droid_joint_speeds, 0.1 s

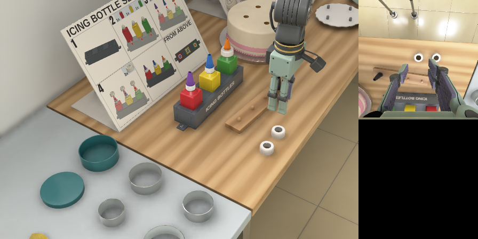R joints 28 103 -73 126 111 -96 100, 510 223 120, 0 -1 -100, -3 100 -1, 48. Torso joints 608. Base. Camera 176 1087 869, 45 -60 -66, -82 -56 -5

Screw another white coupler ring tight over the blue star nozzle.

[0.02, -0.07, -0.33, 0.12, -0.25, 0.24, 0.02, 0.60, 0.000, 0.000, 0.000, 0.00]
